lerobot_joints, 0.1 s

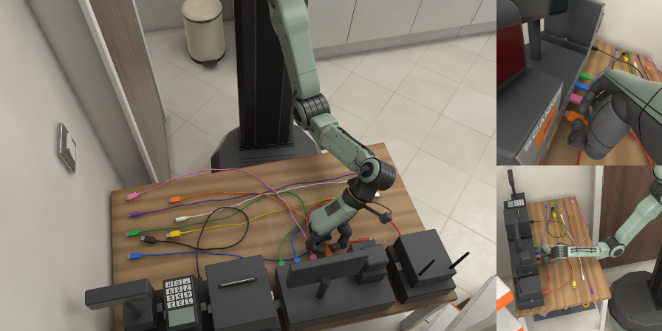R joints -17 34 81 -42 -101 97, 744 58 26, 35 2 -94, 7 -100 1, 4, tips 23 39 129, 25 70 130, 8 54 75, -13 52 67. Torso joints 573. Base. Camera 1149 -178 1108, -55 4 -84, 9 100 -2
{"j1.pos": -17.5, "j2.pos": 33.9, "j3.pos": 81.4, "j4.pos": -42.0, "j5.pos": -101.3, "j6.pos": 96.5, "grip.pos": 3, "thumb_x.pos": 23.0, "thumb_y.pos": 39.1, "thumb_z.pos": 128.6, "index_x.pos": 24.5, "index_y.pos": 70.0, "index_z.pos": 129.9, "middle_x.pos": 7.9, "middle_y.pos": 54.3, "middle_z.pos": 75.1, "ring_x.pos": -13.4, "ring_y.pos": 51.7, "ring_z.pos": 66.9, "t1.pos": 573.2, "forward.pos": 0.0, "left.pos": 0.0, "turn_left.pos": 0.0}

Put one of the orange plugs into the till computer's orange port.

{"j1.pos": -17.0, "j2.pos": 34.2, "j3.pos": 81.5, "j4.pos": -40.7, "j5.pos": -101.1, "j6.pos": 94.7, "grip.pos": 0, "thumb_x.pos": 24.1, "thumb_y.pos": 47.1, "thumb_z.pos": 125.6, "index_x.pos": 25.8, "index_y.pos": 63.0, "index_z.pos": 126.8, "middle_x.pos": 7.9, "middle_y.pos": 54.3, "middle_z.pos": 76.0, "ring_x.pos": -13.5, "ring_y.pos": 51.7, "ring_z.pos": 66.8, "t1.pos": 573.2, "forward.pos": 0.0, "left.pos": 0.0, "turn_left.pos": 0.0}
